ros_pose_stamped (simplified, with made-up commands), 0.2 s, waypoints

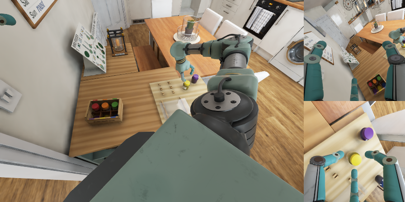R 328 -684 121, -22 -38 -90, -97 15 18, 60, tips 0 -38 147, 33 19 146, -33 19 146. L 429 -95 659, 58 -77 -25, -81 -59 -6, 142, tips 0 82 147, 71 -41 147, -71 -41 147. Base. Head -47 54. Camera 74 -57 681, 40 -43 -81, -73 -68 0
right_pose: {position: {x: 0.3278, y: -0.6844, z: 0.1207}, orientation: {x: 0.649, y: -0.727, z: 0.068, w: 0.213}}
right_gripper: {position: 0.0596}
right_thumb: {thumb_x: 0.0000, thumb_y: -0.0377, thumb_z: 0.1468}
right_index: {index_x: 0.0327, index_y: 0.0193, index_z: 0.1462}
right_middle: {middle_x: -0.0327, middle_y: 0.0188, middle_z: 0.1465}
left_pose: {position: {x: 0.4295, y: -0.0953, z: 0.6594}, orientation: {x: 0.695, y: -0.375, z: 0.557, w: 0.255}}
left_gripper: {position: 0.1421}
left_thumb: {thumb_x: 0.0000, thumb_y: 0.0820, thumb_z: 0.1466}
left_index: {index_x: 0.0711, index_y: -0.0410, index_z: 0.1465}
left_middle: {middle_x: -0.0711, middle_y: -0.0411, middle_z: 0.1465}
base: {forward: 0.0000, left: 0.0000, turn_left: 0.000}
head: {pan: -0.821, tilt: 0.941}

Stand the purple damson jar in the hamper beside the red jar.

right_pose: {position: {x: 0.3027, y: -0.7423, z: 0.1192}, orientation: {x: 0.633, y: -0.727, z: 0.054, w: 0.259}}
right_gripper: {position: 0.0598}
right_thumb: {thumb_x: 0.0000, thumb_y: -0.0376, thumb_z: 0.1468}
right_index: {index_x: 0.0327, index_y: 0.0194, index_z: 0.1461}
right_middle: {middle_x: -0.0329, middle_y: 0.0188, middle_z: 0.1464}
left_pose: {position: {x: 0.4297, y: -0.0953, z: 0.6594}, orientation: {x: 0.695, y: -0.375, z: 0.557, w: 0.255}}
head: {pan: -0.819, tilt: 0.941}
